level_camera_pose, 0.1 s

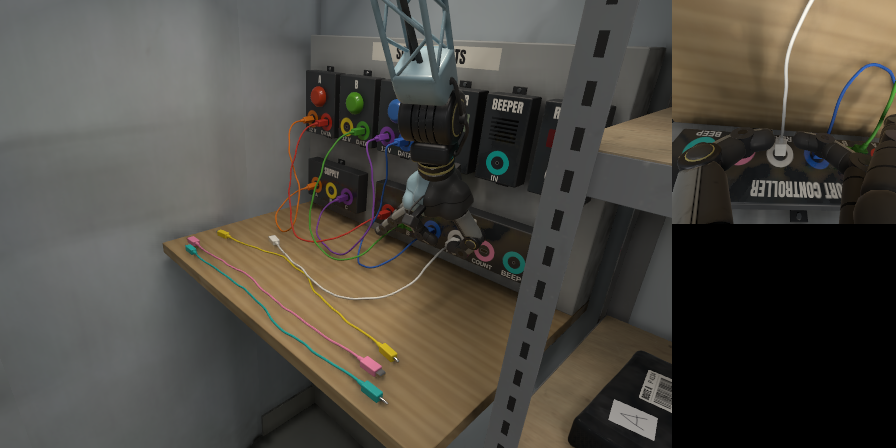R 214 369 749, 24 93 28, -73 -2 69, 22, tips 0 -24 158, 30 125 157, 0 21 160, -30 125 157. Camera 447, 1 40 92, 100 -3 0
R554592437524593528427498569022t500500500i500500500m500500500r500500500

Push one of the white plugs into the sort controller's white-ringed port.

R553593437523593528427498568021t500501500m500499500
